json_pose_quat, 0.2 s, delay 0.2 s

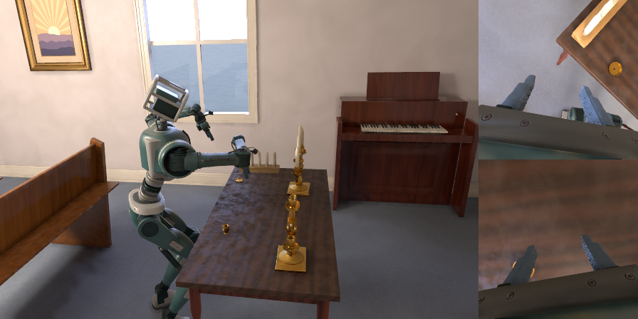R 488 22 94, 19 -11 -98, -45 -89 1, 73. L 378 389 236, 41 -1 -91, 0 -100 0, 73. Base. Camera -242 -1885 930, 32 88 -34, 94 -35 -3
{"right": {"position": [0.488, 0.022, 0.094], "rotation": [0.032, 0.967, -0.229, 0.105], "gripper": 0.073}, "left": {"position": [0.378, 0.389, 0.236], "rotation": [0.003, 0.977, -0.001, 0.212], "gripper": 0.073}, "base": [0.000, 0.000, 0.000]}

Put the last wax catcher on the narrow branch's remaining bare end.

{"right": {"position": [0.489, 0.116, 0.066], "rotation": [0.015, 0.988, -0.085, 0.124]}}
